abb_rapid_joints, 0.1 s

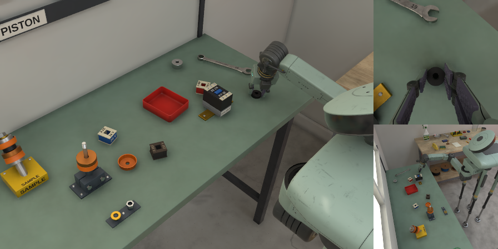R joints 92 92 -75 100 -104 88 49, 672 -414 27, 31 -29 -91, -68 -73 0, 34. Torso joints 598. Base. Camera 28 649 978, 50 -53 -69, -70 -71 4
MoveAbsJ [92.4,92.4,-75.3,99.9,-104.3,87.7,49.2], vmax, fine, tool0;
g_MoveTo 34.1;
Set_torso [597.6];
Set_base [0.0,0.0,0.0];

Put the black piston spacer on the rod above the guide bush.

MoveAbsJ [92.2,92.9,-74.8,99.6,-103.7,88.2,49.1], vmax, fine, tool0;
g_MoveTo 28.4;
Set_base [-0.1,0.1,0.0];
